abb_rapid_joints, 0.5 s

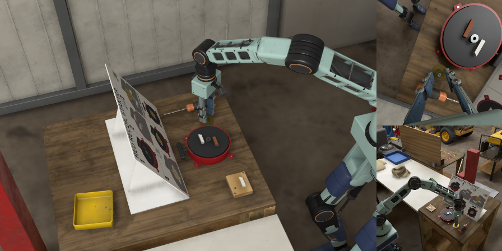R joints 13 54 -35 74 32 62 -3, 537 -332 39, 0 0 -100, 76 66 0, 36. Torso joints 394. Base. Camera 886 922 1434, -14 -65 -75, -97 26 -4
MoveAbsJ [13.2,53.9,-35.4,74.0,32.4,62.0,-3.5], vmax, fine, tool0;
g_MoveTo 35.6;
Set_torso [394.4];
Set_base [0.0,0.0,0.0];

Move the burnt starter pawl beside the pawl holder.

MoveAbsJ [3.5,46.8,-40.4,80.1,31.9,64.9,16.6], vmax, fine, tool0;
g_MoveTo 19.6;
Set_base [-0.2,-0.1,0.0];
